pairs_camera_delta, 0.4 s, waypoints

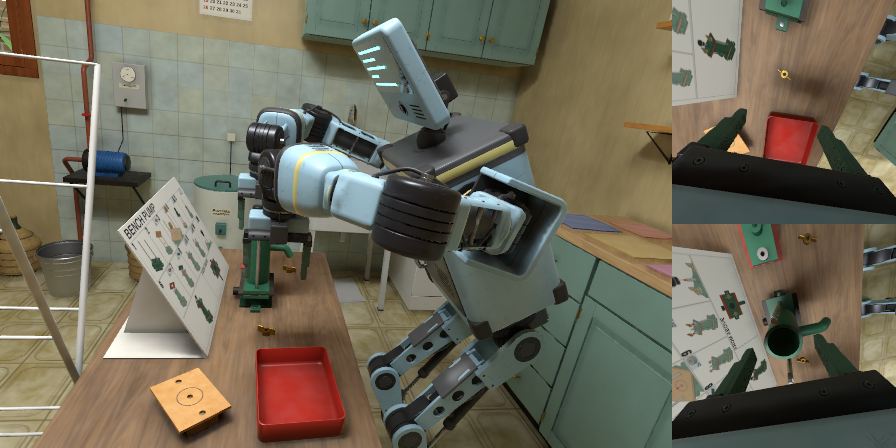R -184 2 982, -12 94 32, 98 6 17, 80. L -120 95 798, -11 94 33, 98 6 17, 100. Base. Camera 537, 11 -94 -32

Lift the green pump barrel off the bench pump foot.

R: position x=-3 y=+28 z=+9 rotation rx=+0.0 ry=+0.0 rz=+0.0 | L: position x=+0 y=+0 z=+0 grip=-1 | base forward=+0 left=+0 turn_left=+0.0
